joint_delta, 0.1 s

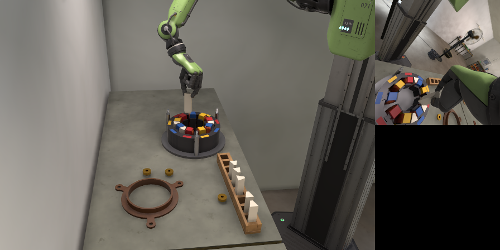R joints -56 123 86 53 25, 422 -388 204, 23 7 -97, -27 96 0, 7, tips 17 32 124, 16 62 125, 6 45 63, -11 44 55. Torso joints 842. Base. Camera 1204 406 725, -60 -62 -50, -72 69 2

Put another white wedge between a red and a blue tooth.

R501500502498501493t505537481i507464480m500500500r500500500 B503500449
